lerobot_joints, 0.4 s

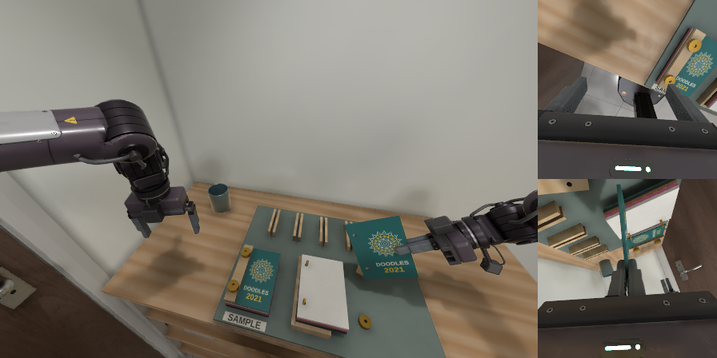R joints 112 102 -109 103 -73 45 44, 393 -374 224, 22 76 -62, -86 45 24, 3. L joints 133 37 -126 104 -74 30 151, 481 198 264, 0 0 -100, 0 -100 0, 110. Torso joints 831. Base. Camera 142 -11 659, 80 -9 -60, -11 -99 0
{"right_j1.pos": 111.6, "right_j2.pos": 102.0, "right_j3.pos": -109.1, "right_j4.pos": 102.8, "right_j5.pos": -72.6, "right_j6.pos": 44.9, "right_j7.pos": 44.0, "right_grip.pos": 3, "left_j1.pos": 133.0, "left_j2.pos": 36.8, "left_j3.pos": -126.4, "left_j4.pos": 104.2, "left_j5.pos": -74.3, "left_j6.pos": 30.2, "left_j7.pos": 150.6, "left_grip.pos": 100, "t1.pos": 831.2, "forward.pos": 0.0, "left.pos": 0.0, "turn_left.pos": 0.0}

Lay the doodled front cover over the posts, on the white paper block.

{"right_j1.pos": 115.9, "right_j2.pos": 105.5, "right_j3.pos": -118.2, "right_j4.pos": 107.9, "right_j5.pos": -64.4, "right_j6.pos": 48.3, "right_j7.pos": 63.6, "right_grip.pos": 0, "left_j1.pos": 132.9, "left_j2.pos": 36.9, "left_j3.pos": -126.4, "left_j4.pos": 104.2, "left_j5.pos": -74.2, "left_j6.pos": 30.1, "left_j7.pos": 150.6, "left_grip.pos": 100, "t1.pos": 831.7, "forward.pos": -0.2, "left.pos": -0.1, "turn_left.pos": 0.0}
